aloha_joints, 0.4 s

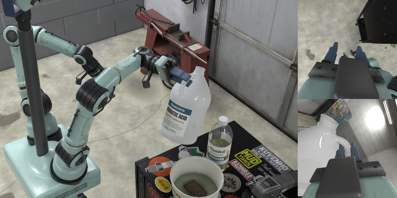R joints -11 2 10 100 -108 102 30, 370 -379 1349, 20 -98 -2, -36 -9 93, 22. L joints -61 -8 -16 128 -34 47 31, 277 16 1102, 40 -24 -88, -50 -87 1, 59. Torso joints 337. Camera -400 -1193 2138, 47 63 -62, 80 -59 0
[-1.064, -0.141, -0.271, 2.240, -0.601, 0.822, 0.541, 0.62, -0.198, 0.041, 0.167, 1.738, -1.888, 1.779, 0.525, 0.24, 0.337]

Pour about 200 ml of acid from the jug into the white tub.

[-1.064, -0.143, -0.270, 2.242, -0.601, 0.822, 0.542, 0.62, -0.076, 0.212, 0.085, 1.508, -1.949, 1.558, 0.802, 0.00, 0.337]
